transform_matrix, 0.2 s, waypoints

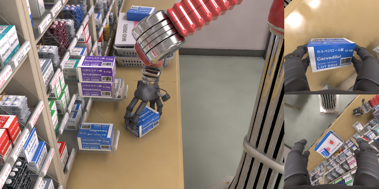R 516 50 642, 0 0 -100, 0 100 0, 126, tips 18 -74 147, 18 74 147, -18 74 147, -18 -74 147. L 346 407 38, -2 24 -97, -8 97 24, 110, tips 18 63 147, 18 -63 147, -18 -63 147, -18 62 147. Camera -354 1009 806, 62 -53 -58, -66 -76 -1
right matrix: -1.000 0.000 -0.001 0.516 0.000 1.000 0.000 0.050 0.001 0.000 -1.000 0.642; gripper: 0.126; thumb: 0.018 -0.074 0.147; index: 0.018 0.074 0.147; middle: -0.018 0.074 0.147; ring: -0.018 -0.074 0.147
left matrix: -0.996 -0.083 -0.021 0.346 -0.085 0.967 0.240 0.407 0.001 0.241 -0.971 0.038; gripper: 0.110; thumb: 0.018 0.063 0.147; index: 0.018 -0.063 0.147; middle: -0.018 -0.063 0.147; ring: -0.018 0.062 0.147

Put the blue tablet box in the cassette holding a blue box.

right matrix: -1.000 0.000 0.000 0.516 0.000 1.000 0.000 0.050 0.000 0.000 -1.000 0.642
left matrix: -0.996 -0.083 -0.020 0.346 -0.086 0.967 0.240 0.407 0.000 0.241 -0.971 0.038; gripper: 0.103; thumb: 0.018 0.058 0.147; index: 0.018 -0.062 0.147; middle: -0.018 -0.062 0.147; ring: -0.018 0.058 0.147
